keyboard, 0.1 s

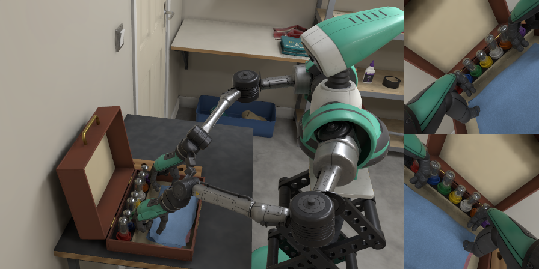R -66 889 1080, 1 100 0, -100 1 6, 30, tips 15 24 125, 24 69 125, 6 69 125, -10 40 66, -22 40 59. L -90 892 890, 0 100 1, 97 0 -25, 30, tips 15 -24 124, 23 -70 125, 7 -69 125, -10 -40 66, -21 -39 59. Base. Camera 931, 3 53 85, 100 -6 0

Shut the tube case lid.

R> r2 L> r2 x1
